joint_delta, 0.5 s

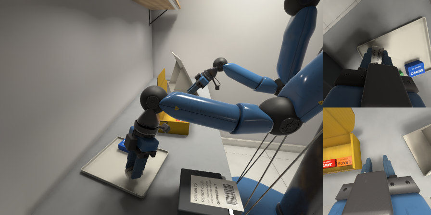R joints 13 -12 124 9 -72 -13, 492 -278 98, 67 0 -74, 0 -100 0, 34. L joints 4 26 76 -12 -86 38, 646 304 52, 25 23 -94, 68 -73 0, 32. Torso joints 676. Base. Camera 502 624 423, 16 -89 -44, -98 -18 0

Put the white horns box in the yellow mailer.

L500509550500441488490 B500500500
